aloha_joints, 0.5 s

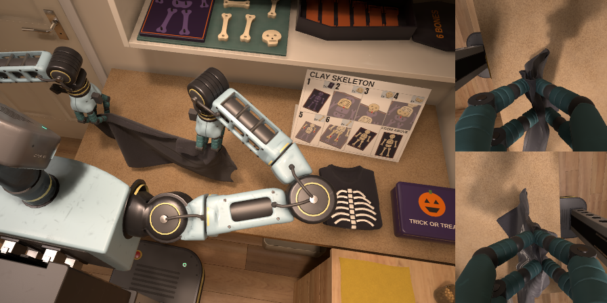R joints 114 79 -93 135 -72 101 62, 326 -260 388, 0 0 -100, -100 7 0, 0, tips 18 -3 130, 19 8 131, -19 20 129, -19 5 127. L joints 93 41 -82 123 -83 97 80, 363 94 344, 1 -1 -100, 100 -5 1, 0, tips 18 9 132, 19 -8 132, -19 4 127, -19 21 129. Torso joints 821. Base. Camera -107 -388 1164, 47 9 -88, 19 -98 0
[1.616, 0.709, -1.428, 2.155, -1.456, 1.685, 1.401, 0.00, 0.018, 0.009, 0.132, 0.019, -0.008, 0.132, -0.019, 0.004, 0.127, -0.019, 0.021, 0.129, 1.989, 1.370, -1.615, 2.364, -1.250, 1.763, 1.090, 0.00, 0.018, -0.003, 0.130, 0.019, 0.008, 0.131, -0.019, 0.020, 0.129, -0.019, 0.005, 0.127, 0.821, 0.000, 0.000, 0.000]

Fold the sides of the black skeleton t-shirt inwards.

[1.725, 0.860, -1.265, 2.378, -1.192, 1.782, 1.546, 0.00, 0.018, -0.023, 0.110, 0.019, 0.036, 0.095, -0.019, 0.035, 0.098, -0.019, -0.018, 0.107, 2.122, 1.265, -1.457, 2.374, -0.973, 1.879, 1.236, 0.00, 0.018, 0.025, 0.109, 0.019, -0.034, 0.096, -0.019, -0.016, 0.108, -0.019, 0.035, 0.099, 0.821, 0.000, 0.000, 0.000]
